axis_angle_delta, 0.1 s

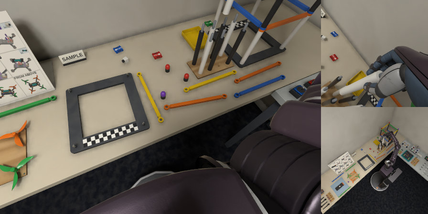R 511 -430 1174, 0 0 -100, 96 28 0, 12, tips 13 26 104, 21 49 105, 5 51 105, -9 35 47, -18 35 43. Base. Head -23 60. Camera 111 -29 1328, 45 -19 -87, -39 -92 0

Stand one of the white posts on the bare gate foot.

position: 1.0 5.2 0.6; rotation: 0.05 0.02 1.00 1.0; gripper: 0.0; thumb: 0.1 1.5 -0.5; index: -0.2 -0.7 -0.3; middle: 0.0 -0.8 -0.4; ring: 0.0 0.0 0.0; little: 0.0 0.0 0.0
base: 0.0 0.0 0.0
